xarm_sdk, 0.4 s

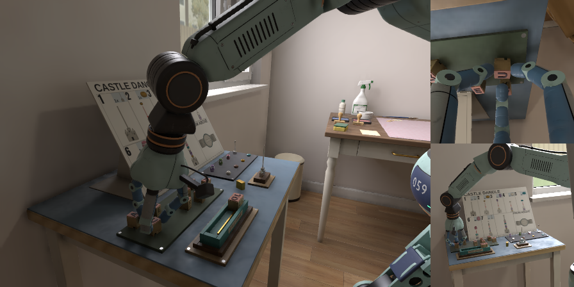R 665 195 36, 24 -12 -96, 82 56 14, 26, tips 0 -21 146, 18 11 147, -18 10 146. Camera 513 582 296, 10 -95 -28, -99 -10 1
arm.set_servo_cartesian([664.9, 195.0, 35.7, 171.9, 13.4, 122.3])
arm.set_gripper_position(153)
arm.move_thumb(0.0, -20.5, 146.5)
arm.move_index(17.8, 10.8, 146.6)
arm.move_middle(-18.3, 10.4, 146.2)

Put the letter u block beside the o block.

arm.set_servo_cartesian([664.9, 195.1, 35.4, 171.9, 13.4, 122.3])
arm.set_gripper_position(43)
arm.move_thumb(0.0, -17.5, 145.5)
arm.move_index(13.5, 7.8, 144.6)
arm.move_middle(-14.8, 8.1, 145.0)
